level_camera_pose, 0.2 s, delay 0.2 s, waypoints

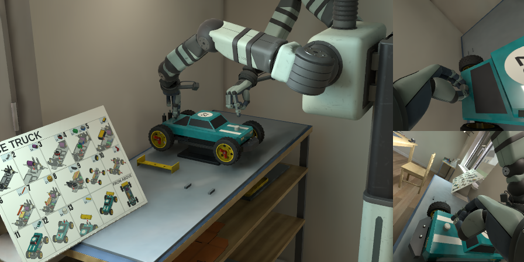R 127 600 1782, -1 92 -40, -79 -25 -56, 0, tips 18 37 67, 15 40 105, 5 37 63, -9 34 55. L -79 633 1894, -1 100 0, -1 0 -100, 11, tips 13 -27 105, 20 -51 106, 6 -50 106, -8 -34 53. Base. Camera 772, 0 35 94, 100 1 0
R532650696499592460421475444000t500500500i500500500m500500500r500500500 L480658724499600500499500400011t500500500i500500500m500500500r500500500 B500500500

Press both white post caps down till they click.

Ri500501500 L480658724499600499499499400000t501488496i499506498m499506497r500500498
